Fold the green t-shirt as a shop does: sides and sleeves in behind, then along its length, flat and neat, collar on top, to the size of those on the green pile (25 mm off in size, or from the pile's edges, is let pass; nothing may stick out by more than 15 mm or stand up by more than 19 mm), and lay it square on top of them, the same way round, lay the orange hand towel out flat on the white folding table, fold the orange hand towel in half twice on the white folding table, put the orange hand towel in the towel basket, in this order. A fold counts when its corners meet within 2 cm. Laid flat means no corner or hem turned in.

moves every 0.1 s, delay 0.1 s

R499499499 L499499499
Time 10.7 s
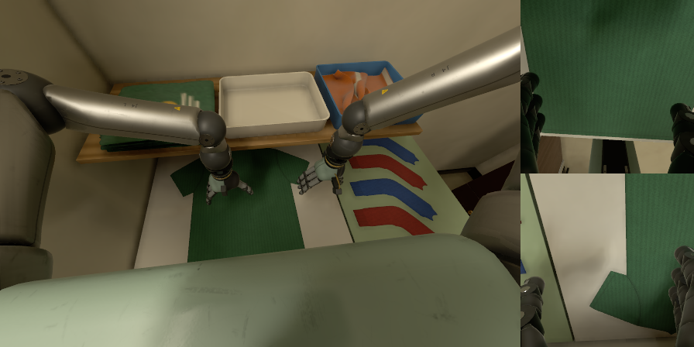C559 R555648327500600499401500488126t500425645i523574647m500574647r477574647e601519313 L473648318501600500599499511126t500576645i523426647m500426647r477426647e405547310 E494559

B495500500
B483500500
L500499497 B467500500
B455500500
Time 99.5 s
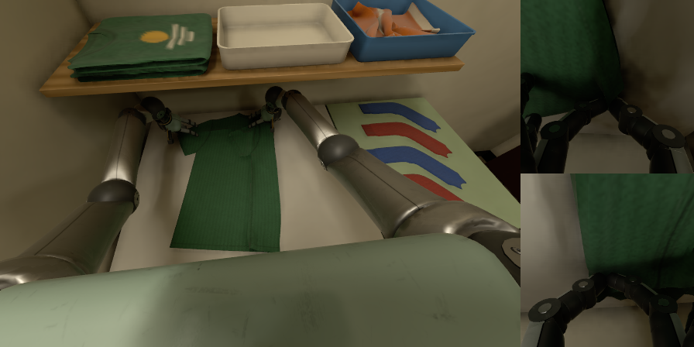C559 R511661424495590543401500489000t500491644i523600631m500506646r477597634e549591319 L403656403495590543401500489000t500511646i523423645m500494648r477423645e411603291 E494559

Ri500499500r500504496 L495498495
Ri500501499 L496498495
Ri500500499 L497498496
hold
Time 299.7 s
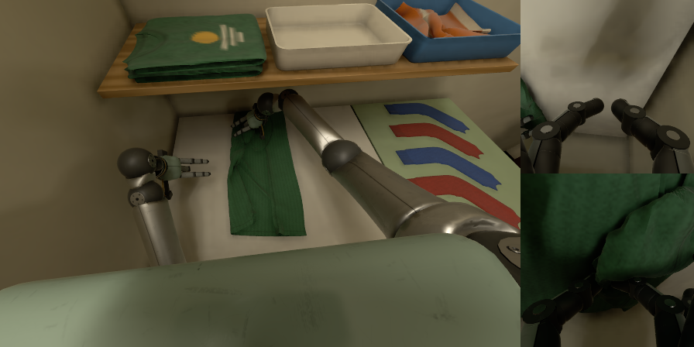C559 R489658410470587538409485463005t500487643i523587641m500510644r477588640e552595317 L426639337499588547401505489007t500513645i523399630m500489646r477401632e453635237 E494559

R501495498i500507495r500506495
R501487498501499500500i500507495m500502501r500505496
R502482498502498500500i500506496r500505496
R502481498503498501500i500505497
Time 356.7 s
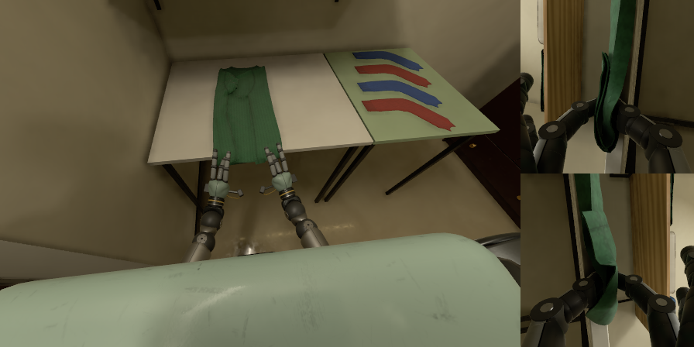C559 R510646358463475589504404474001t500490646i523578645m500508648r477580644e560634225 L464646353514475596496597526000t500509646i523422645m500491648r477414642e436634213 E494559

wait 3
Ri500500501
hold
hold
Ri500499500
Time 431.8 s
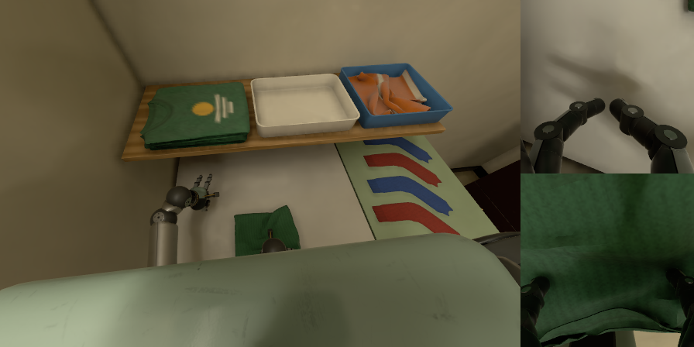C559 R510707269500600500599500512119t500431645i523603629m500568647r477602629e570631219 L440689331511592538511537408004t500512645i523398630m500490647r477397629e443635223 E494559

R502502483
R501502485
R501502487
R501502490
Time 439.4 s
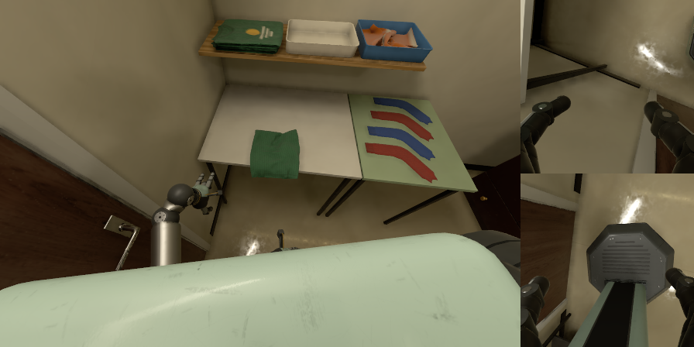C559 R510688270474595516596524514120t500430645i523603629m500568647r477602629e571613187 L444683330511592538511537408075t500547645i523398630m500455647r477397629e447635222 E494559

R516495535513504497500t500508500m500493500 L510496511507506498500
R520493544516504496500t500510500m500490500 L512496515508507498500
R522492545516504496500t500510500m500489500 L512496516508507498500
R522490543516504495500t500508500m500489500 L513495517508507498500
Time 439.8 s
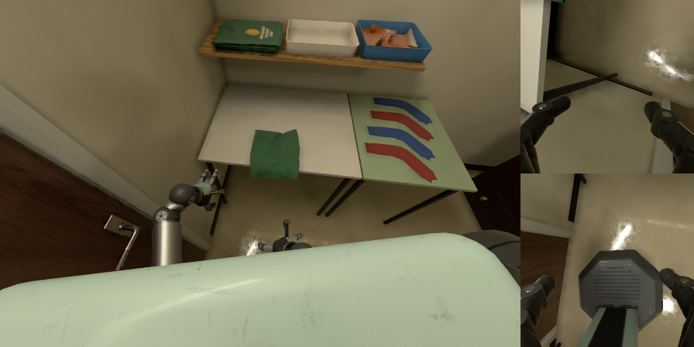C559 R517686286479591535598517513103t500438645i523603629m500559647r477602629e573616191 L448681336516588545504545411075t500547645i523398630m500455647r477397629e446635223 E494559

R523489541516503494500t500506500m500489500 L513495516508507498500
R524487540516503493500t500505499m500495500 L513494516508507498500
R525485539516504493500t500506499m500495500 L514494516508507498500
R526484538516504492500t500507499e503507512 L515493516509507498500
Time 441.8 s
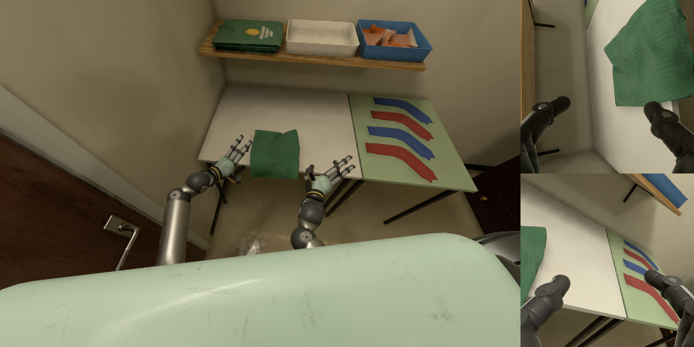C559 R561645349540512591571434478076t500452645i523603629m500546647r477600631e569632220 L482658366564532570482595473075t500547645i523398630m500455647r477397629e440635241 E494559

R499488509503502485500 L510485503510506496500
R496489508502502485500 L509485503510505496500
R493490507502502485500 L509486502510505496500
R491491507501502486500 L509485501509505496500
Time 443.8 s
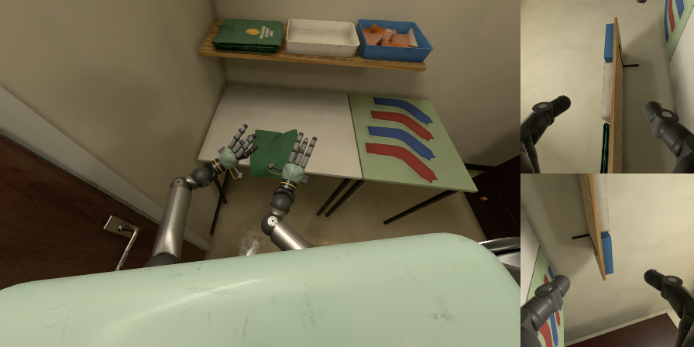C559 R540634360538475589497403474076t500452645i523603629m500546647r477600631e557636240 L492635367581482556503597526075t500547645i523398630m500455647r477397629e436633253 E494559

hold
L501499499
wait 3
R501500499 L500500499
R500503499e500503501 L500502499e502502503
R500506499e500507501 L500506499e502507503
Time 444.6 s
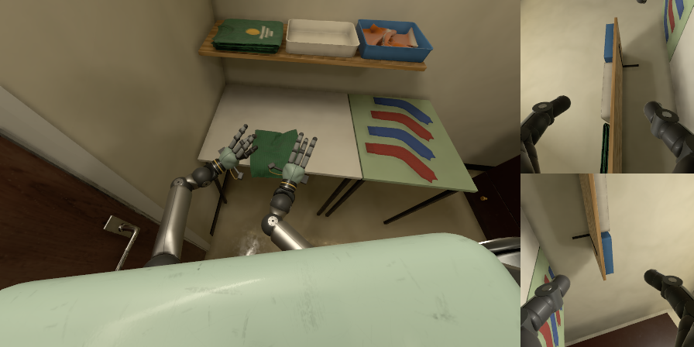C559 R540635360538475589497403474076t500452645i523603629m500546647r477600631e558636240 L493635367581482556503597526075t500547645i523398630m500455647r477397629e437633253 E494559

R500510499e500512500 L501510499e501511502
R501513499e500515500 L501514499e500515502
R500517499e500518501 L501517499e500518502
R500520499e500520501 L500520499e499520502
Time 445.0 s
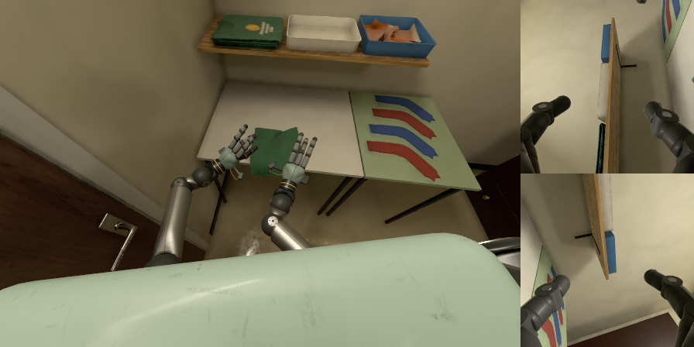C559 R540635360538475589497403474076t500452645i523603629m500546647r477600631e558635240 L493635367581482556503597526075t500547645i523398630m500455647r477397629e437632253 E494559

R500523499e499521501 L500522499e499520502
R500525499e498520500 L500524499e498520503
R500523499e499520500 L500523499e499520503
R500520499e500521501 L500520499e499520502
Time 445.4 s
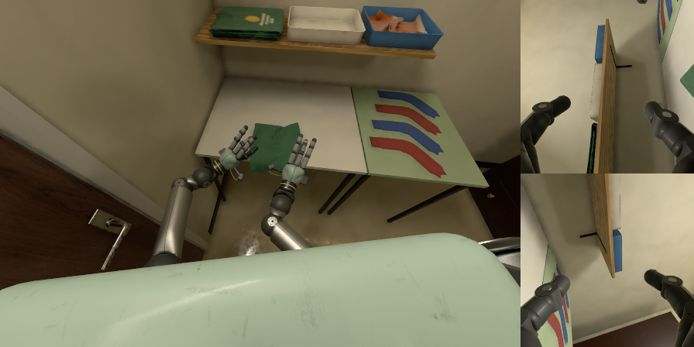C559 R540636360538475589497403474076t500452645i523603629m500546647r477600631e557636240 L493636367581482556503597526075t500547645i523398630m500455647r477397629e437633254 E494559

R500519499e500521501 L500519499e500520501
R501519499e500521500 L500519498e500520501
R501519499e500520500 L500520498e500520502
R500519499e500520501 L501519499e500520502
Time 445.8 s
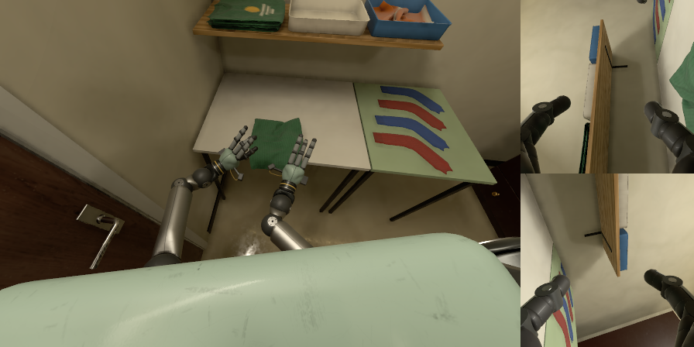C559 R540636360538475589497403474076t500452645i523603629m500546647r477600631e557635240 L493636367581482556503597526075t500547645i523398630m500455647r477397629e437632254 E494559

R500520499e500520501 L501519499e499520502
R500519499e500520500 L500519499e499519502
R500519499e500520500 L500519499e499520502
R500518499e500520500 L500518499e500520502
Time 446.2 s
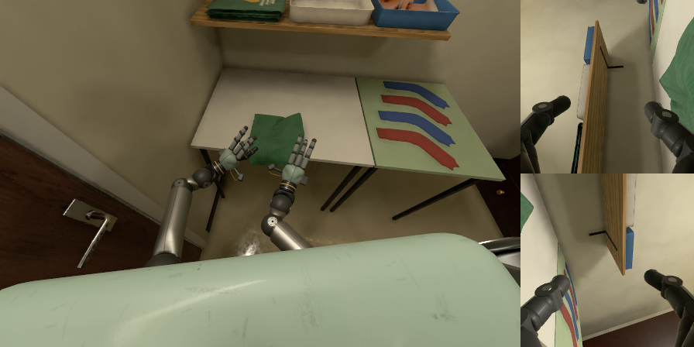C559 R540636360538475589497403474076t500452645i523603629m500546647r477600631e557635240 L493637367581482556503597526075t500547645i523398630m500455647r477397629e436632254 E494559

R500518499e500520501 L500518499e500520502
R500520499e500520501 L500520499e500520502
R501520500e500520501 L500520499e499520502
R501519500e500521500 L500519499e499520502
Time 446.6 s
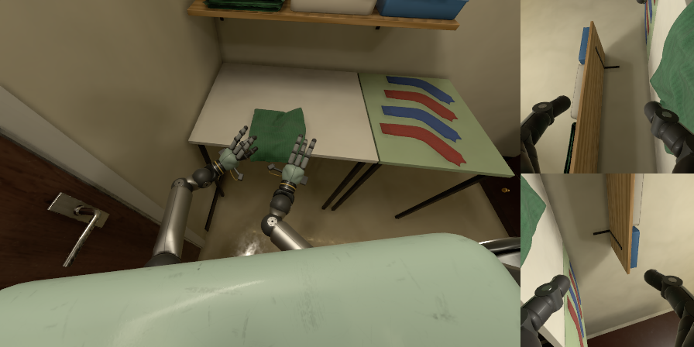C559 R540636360538475589497403474076t500452645i523603629m500546647r477600631e557635240 L493637367581482556503597526075t500547645i523398630m500455647r477397629e437632254 E494559

R500518499e500521500 L501518499e500520502
R500520499e500520500 L501520499e500520502
R500520499e500520500 L500520499e500520502
R500519499e500521500 L500519499e500520502
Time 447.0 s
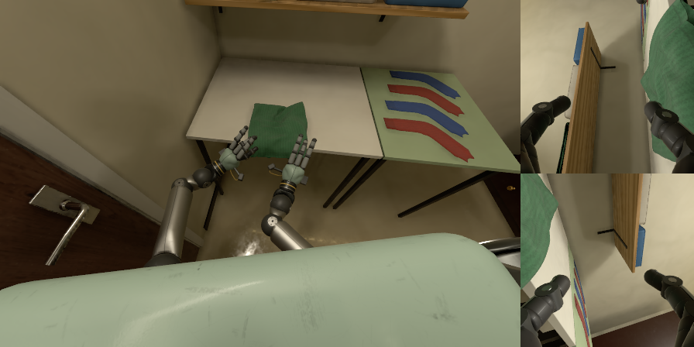C559 R540636360538475589497403474076t500452645i523603629m500546647r477600631e557635240 L493637367581482556503597526075t500547645i523398630m500455647r477397629e437632254 E494559

R500520499e500521500 L500519499e499520502
R500519499e501521501 L500519499e499520502
R500519499e500521501 L500519499e500520502
R500519499e500520500 L500519499e500520502
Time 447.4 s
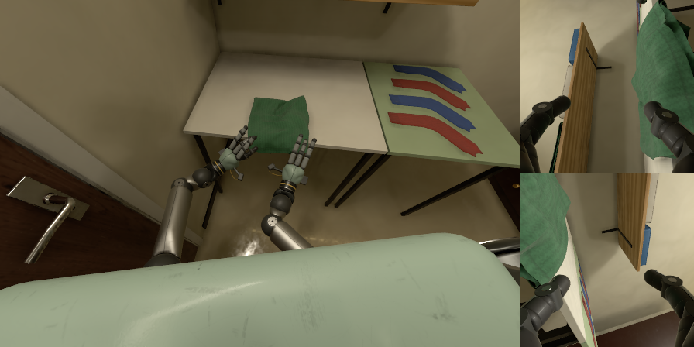C559 R540636360538475589497403474076t500452645i523603629m500546647r477600631e557635240 L493636367581482556503597526075t500547645i523398630m500455647r477397629e436631254 E494559

R501520499e500520500 L500519499e500520502
R501520500e500520500 L500520499e499520502
R500519500e500520501 L501519499e499520502
R500519499e500520500 L501519499e500520502
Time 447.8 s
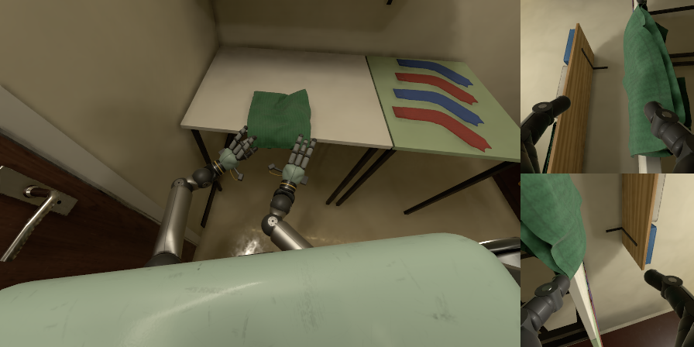C559 R540636360538475589497403474076t500452645i523603629m500546647r477600631e557635240 L493636367581482556503597526075t500547645i523398630m500455647r477397629e436632254 E494559

R500520499e500521500 L500520499e500520502
R500519499e500521500 L500519499e500520502
R500519499e500520501 L500519500e499520502
R500519499e501520500 L500518499e499520502
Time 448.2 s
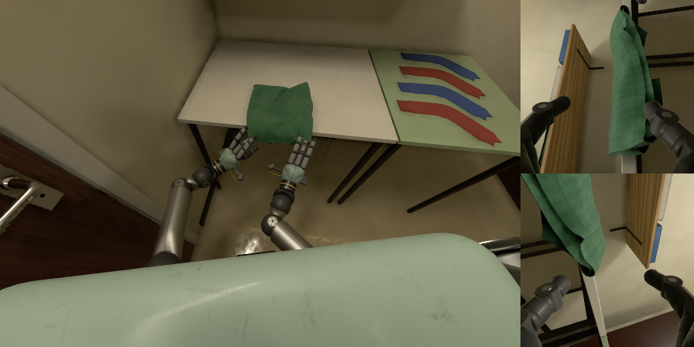C559 R540636360538475589497403474076t500452645i523603629m500546647r477600631e557635240 L493636367581482556503597526075t500547645i523398630m500455647r477397629e437632254 E494559

R500516500e501520500 L500516499e500520501
R500512500e502519500 L500512499e501519501
R500509499e502514500 L500509499e501514501
R500505499e501507500 L501505499e500507502
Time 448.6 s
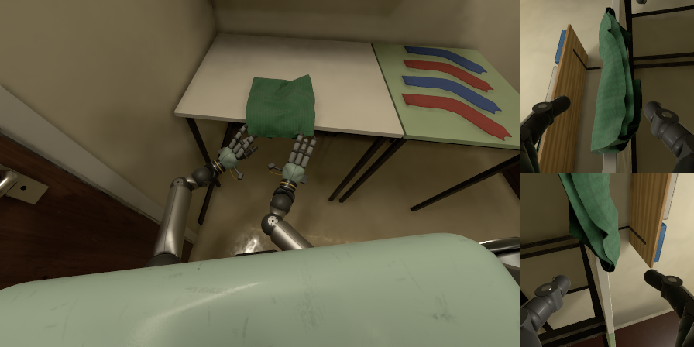C559 R540635360538475589497403474076t500452645i523603629m500546647r477600631e557635240 L493635367581482556503597526075t500547645i523398630m500455647r477397629e437632254 E494559

Le500501502
hold
hold
hold
R499500502 L499500503
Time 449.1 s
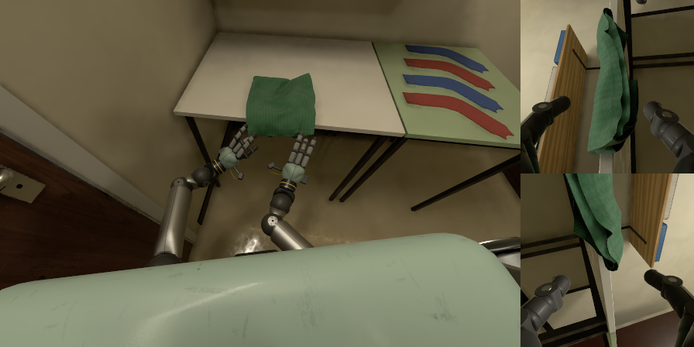C559 R540634360538475589497403474076t500452645i523603629m500546647r477600631e557636240 L493635367581482556503597526075t500547645i523398630m500455647r477397629e437633254 E494559

R498501505 L498501506
R497502508 L498502507500501500500
R496501508 L498502507
R496501508 L498501509
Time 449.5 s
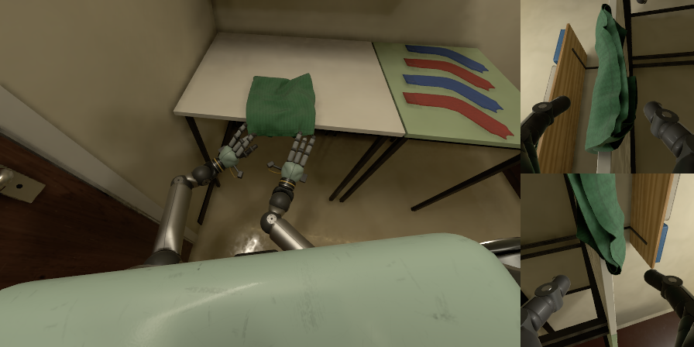C559 R539635363538475589497403474076t500452645i523603629m500546647r477600631e556636242 L492635369581482556504597526075t500547645i523398630m500455647r477397629e436632256 E494559

R498501508 L499501509
R499500509500500499500 L500500509
R500500510 L501500510
R502499510 L502500511
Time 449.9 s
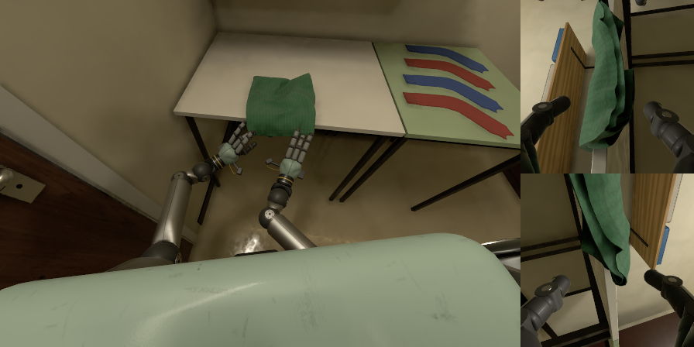C559 R538636367538475589496403474076t500452645i523603629m500546647r477600631e554636246 L492636374581482555504597526075t500547645i523398630m500455647r477397629e434630262 E494559

R502499511 L502499512
R502499511 L502499511
R501499511 L502499511
R501499510 L502498510
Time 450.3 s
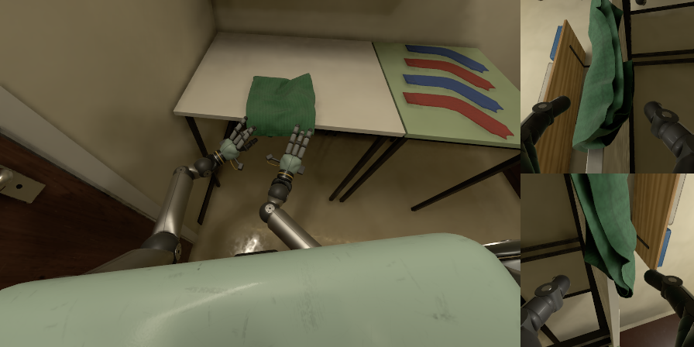C559 R539636371538475589496403474076t500452645i523603629m500546647r477600631e553636249 L492636378581482555504597526075t500547645i523398630m500455647r477397629e434628267 E494559

R502499509 L501499509
R502498507 L501499507
R501497506 L501498505
R500496505 L501494504
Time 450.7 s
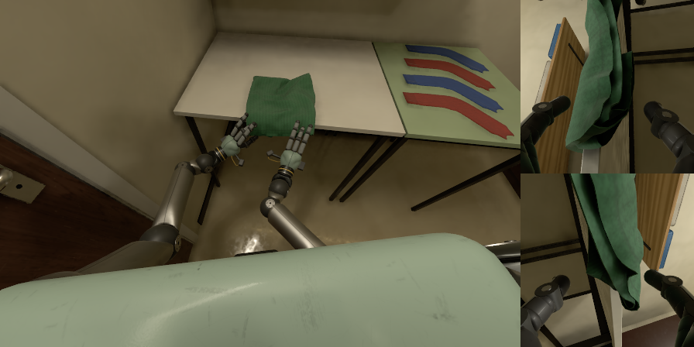C559 R539635376538475589496403474076t500452645i523603629m500546647r477600631e552635252 L493636382582482555504597526075t500547645i523398630m500455647r477397629e434625271 E494559

R500494504 L501492503
hold
hold
L500499499
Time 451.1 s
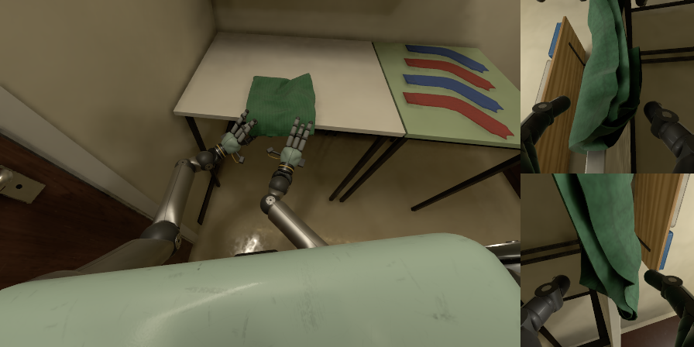C559 R539634378538475589496403474076t500452645i523603629m500546647r477600631e552635254 L493634384581482555504597526075t500547645i523398630m500455647r477397629e434625273 E494559

hold
R501499499t500501500m500498500r500502498 Lt500498500m500501500
R501498499t500505500m500495500 L500498499t500495500m500505500
L500497499
R500497499m500495500 L500497499t500495500m500505500
R500497499t500505500m500495500 L500497499t500495500m500505500
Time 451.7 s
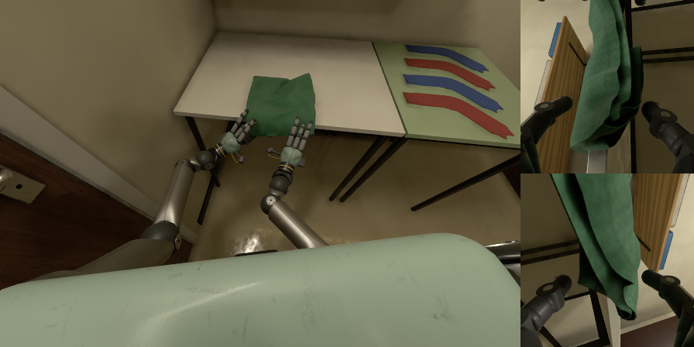C559 R539633378538475589496403474068t500456645i523603629m500542647r477600632e552635253 L493633384581482555504597526068t500544645i523398630m500458647r477397629e434625272 E494559

R500496500500499501500t500505500m500495500 L500496499t500495500m500505500
R500496500t500505500m500495500 L501496499t500495500m500505500
R501496499500500500500t500505500m500495500 L501496499t500495500m500505500
R501497499t500505500m500495500 L500496499t500495500m500505500
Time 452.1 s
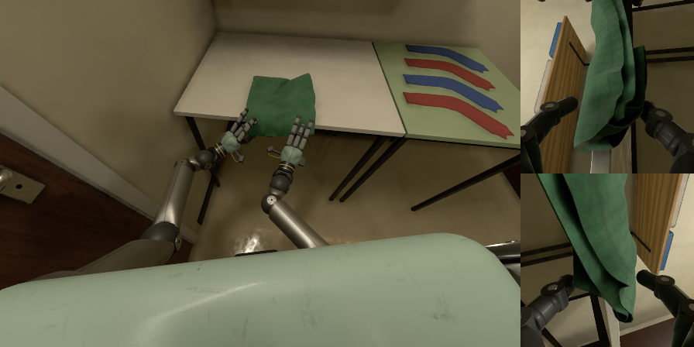C559 R539632378538475589497403474058t500460645i523603629m500536647r477600632e553635253 L493632384581482555504597526058t500539645i523398630m500464647r477397629e434625272 E494559

R500497499t500505500m500495500 L500496499t500495500m500505500
R500496499t500505500m500495500 L500496499t500495500m500505500
R500496499t500505500m500495500 L500496499t500495500m500505500
R501496499t500505500m500495500 L500496499500499500500t500495500m500506500
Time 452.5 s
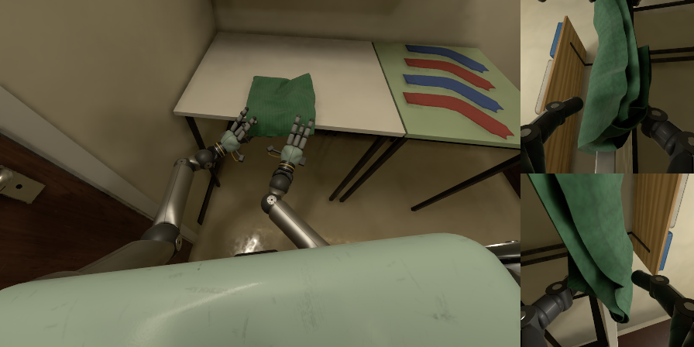C559 R539631378538475589497403475049t500465645i523603629m500532647r477600632e553635253 L493631384581482555504597526048t500535645i523398630m500468647r477397629e434625272 E494559

R501496499t500505500m500495500 L500496499t500495500m500506500
R500496499t500505500m500495500 L501495499t500495500m500506500
R500496500t500505500m500495500 L500495499t500495500m500506500
R500496500t500505500m500495500 L500496499t500495500m500506500
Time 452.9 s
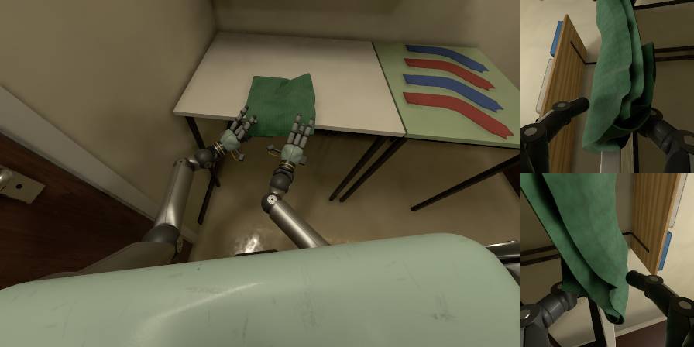C559 R539629378538475589497403475037t500470645i523603629m500525647r477600632e554635253 L493629384581482556503597526035t500529645i523398630m500476647r477397629e435626270 E494559

R500496499t500505500m500495500 L500497499t500495500m500506500
R500496499t500505500m500495500 L500497499t500495500m500506500
Rt500505500m500495500 L500497499t500495500m500506500
R501497500t500505500m500495500 L500496499t500495500m500506500
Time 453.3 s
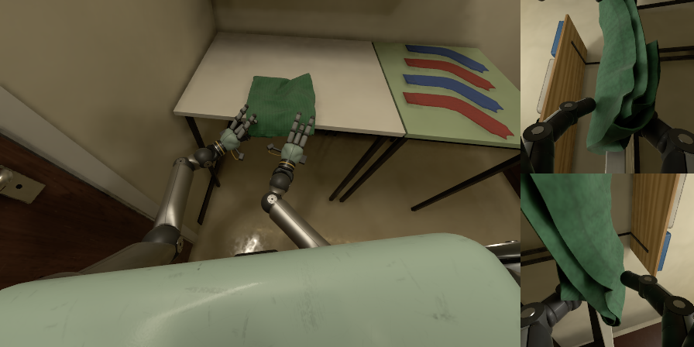C559 R539628378538475589497403475028t500475645i523603629m500520647r477600632e554635253 L493628384581482556503597525025t500524645i523398630m500482647r477397629e435626270 E494559

R501497500t500505500m500495500 Lt500495500m500506500
R500497500t500505500m500495500 L501497499t500495500m500506500
R500498499t500505500m500495500 Lt500495500m500506500
Rt500505500m500495500 Lt500495500m500506500
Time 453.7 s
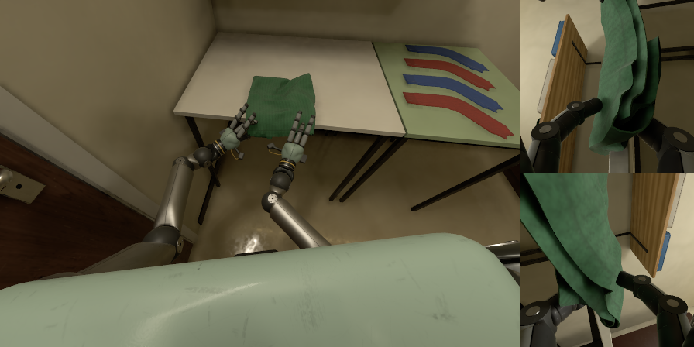C559 R539627378538475589497403475015t500481645i523603629m500514647r477600632e554635253 L493627384581482556504597525012t500518645i523398630m500489647r477397629e435626270 E494559

R500499499t500505500m500495500 Lt500495500m500506499
Rt500505500m500495500 Lt500495500m500507499
Rt500505500m500495500 Lt500494500m500507499
Rt500505500m500494500 Lt500494500m500508499
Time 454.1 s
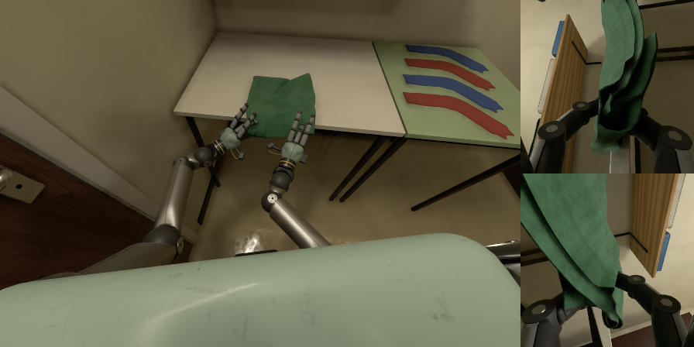C559 R539627378538475589497403475006t500486645i523603629m500510647r477600632e554635253 L493627384581482556504597525005t500515646i523398630m500492648r477397629e435626270 E494559

Rt500505500m500493499 Lt500492497m500512495
Rt500506500m500492499 Lt500479490i500502502m500532481r500505504
Rt500504499m500496498 Lt500467481i500505504m500546464r500506505
Rt500514494i500497502m500476488r500501499 Lt500464477i500508507m500549457r500506505
Rt500526485i500494505m500459472r500499501 L500499500m500549458r500506505
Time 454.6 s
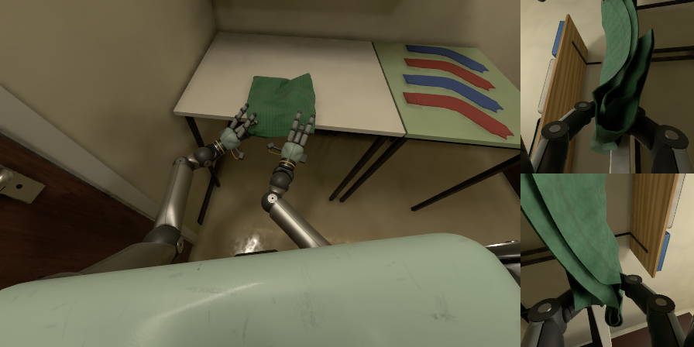C559 R539627378538475589497403475004t500488646i523603629m500509649r477600632e554635253 L493627384581482556504597525002t500513646i523401633m500494648r477402633e435626270 E494559

Rt500535477i500494505m500450458r500495504 Li500506505r500506505
Ri500494505r500494505 L500499499i500507505r500507505
Ri500494505r500493505 Li500505503r500507504
Ri500493505r500494504 Lr500506504
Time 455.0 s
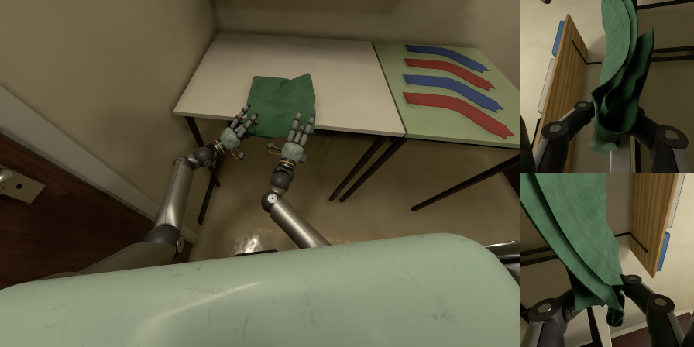C559 R539627378538475589497403475001t500489646i523597634m500507648r477596635e554635253 L493627384581482556504597525002t500513646i523408638m500494648r477407637e435626270 E494559

Ri500493504 Lr500507504
Ri500493504r500495503 Lr500507504
Ri500493504r500494504 Li500496498r500505503
Ri500493504r500494504 Lr500504502
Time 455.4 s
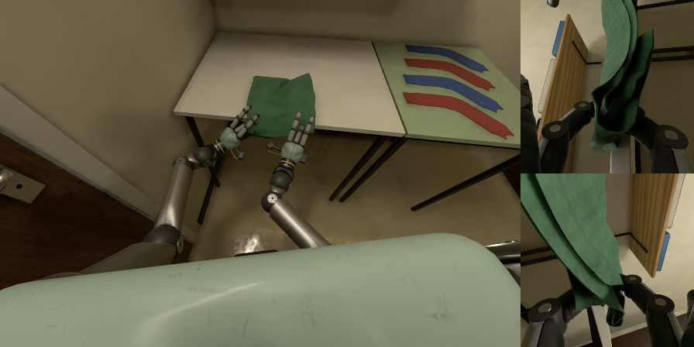C559 R539627378538475589496403474001t500489646i523588639m500508648r477589639e554635253 L493627384581482556504597525002t500513646i523415643m500494648r477416642e435626270 E494559

Ri500493504 Lr500503501
R501496500498500501500i500493504r500499500 L501496500498500501500r500502501
R500492500495500501500 L501492500495501501500r500502501
R500489500494500501500 L501489500494501502500i500501500r500502501
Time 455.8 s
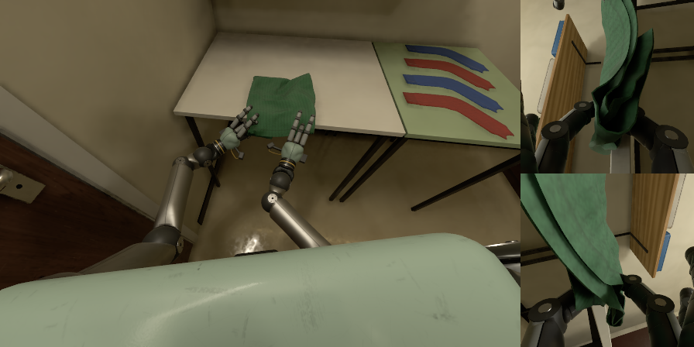C559 R540626378538477590497403477001t500489646i523580644m500507648r477584643e555635253 L493626384581484556503597523002t500513646i523412640m500494648r477420644e436626270 E494559

R500488500493500501500r500497501 L500488500493500502500
R501487501492500502500r500496502 L500488501492500501500i500502501r500501500
R501487502492500502500r500495502 L501487502492500501500i500504502r500501500e506499503
R500487503492500501500r500496502 L501487504492500502500i500505503
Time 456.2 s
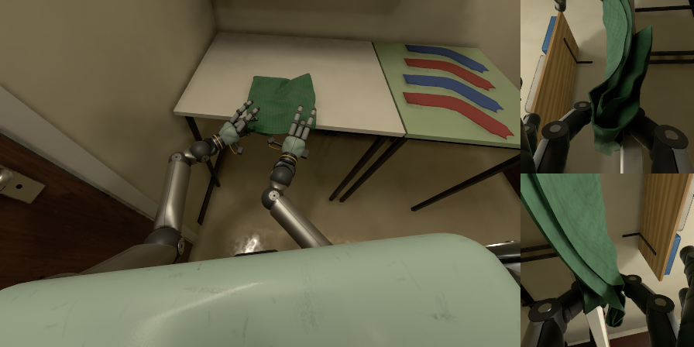C559 R540622379538488592499401488001t500489646i523578645m500507648r477581644e554635253 L493622385582492557502599512002t500513646i523413641m500494648r477422645e437627270 E494559

R500489504492500501500e498499509 L501488505492500502500
R501489506492500501500 L501489506493500501500i500504502
R502489507493500501500 L501490506493500501500i500502501
R501491507493500501500 L501491506493500501500
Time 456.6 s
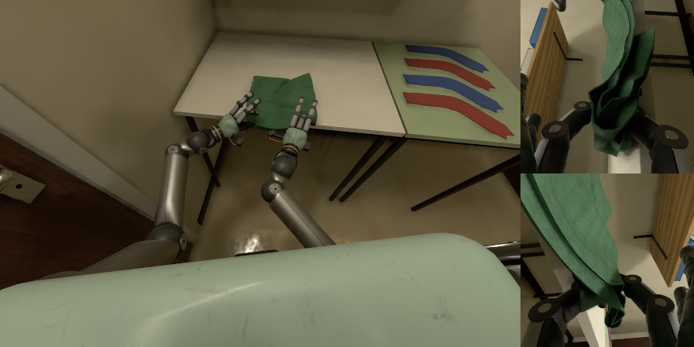C559 R540618381538498592500400498001t500489646i523578645m500507648r477578645e554635256 L494618387582499558500600502002t500513646i523418644m500494648r477422645e438625272 E494559

R501491506494500501500 L501492506494500501500i500501500m500548459
R501495504496500501500 L501495504497500501500
R500498501 Li500501500
L500499499i500502501
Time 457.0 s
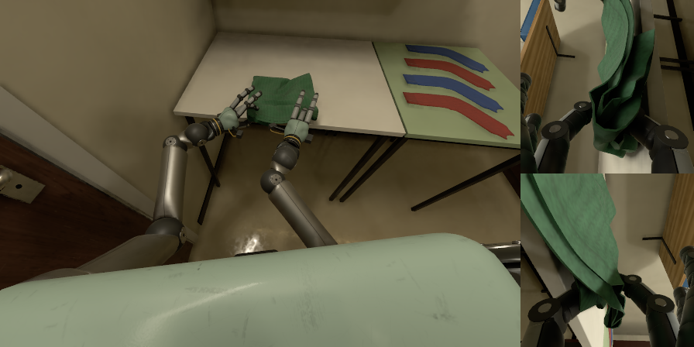C559 R540615384538507592501400507001t500489646i523578645m500507648r477578645e551634259 L494615390582505557499600493002t500513646i523420644m500494648r477422645e437623275 E494559

hold
Li500502501
R501498499 L500498499
R501495499e501496501 L500495499e501496501
R500492499e501492501 L500492499e501492501
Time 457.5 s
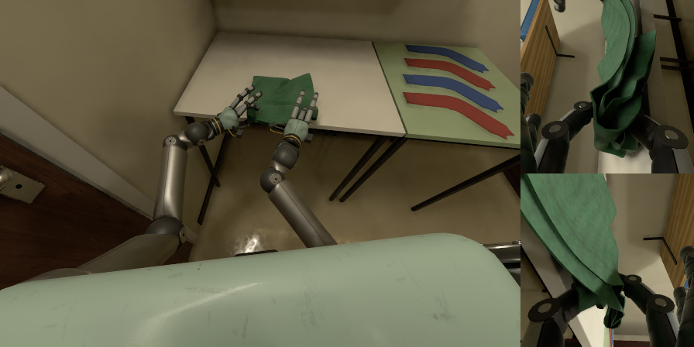C559 R540615384538507592501400507001t500489646i523578645m500507648r477578645e551634259 L494615390582505557499600493002t500513646i523422645m500494648r477422645e437623275 E494559

R500489499e500489500 L501489499e500489501
R500486499e500486500 L501486499e500486501
R500482499e500483500 L500482499e500482501
R500479499e500480501 L500479499e500480501
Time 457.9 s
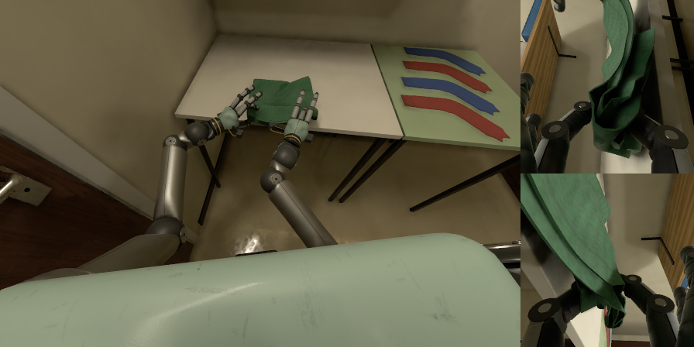C559 R540615383538507592501400507001t500489646i523578645m500507648r477578645e551633259 L494615389582505557499600493002t500513646i523422645m500494648r477422645e438622275 E494559

R500477499e499479501 L500476499e499479501
R500474499e499479502 L500474499e499478502
R501474499e499479502 L500474499e500478502
R501478499e499480501 L500478499e500479501
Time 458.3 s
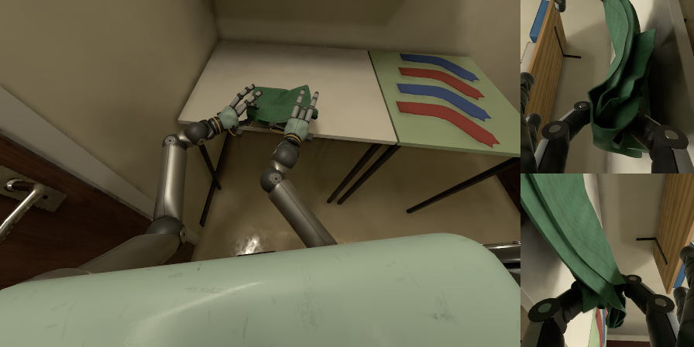C559 R540614383538507592501400507001t500489646i523578645m500507648r477578645e550634260 L494614389582505557499600493002t500513646i523422645m500494648r477422645e437623275 E494559

R500479499e499480501 L500479499e499479501
R500478499e500479501 L500478499e499479501
R500478499e500479501 L500478499e500478501
R500479499e500479501 L501478499e500479501
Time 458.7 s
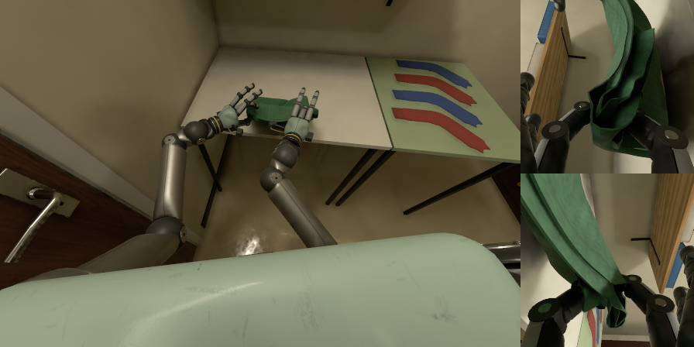C559 R540613383538507592501400507001t500489646i523578645m500507648r477578645e550633260 L494613389582505557499600493002t500513646i523422645m500494648r477422645e438622275 E494559

R500479499e500479500 L501479499e500479501
R500479499e500479501 L500479499e499479501
R501479499e500479500 L500479499e499479501
R500478499e500479501 L500478499e500479501
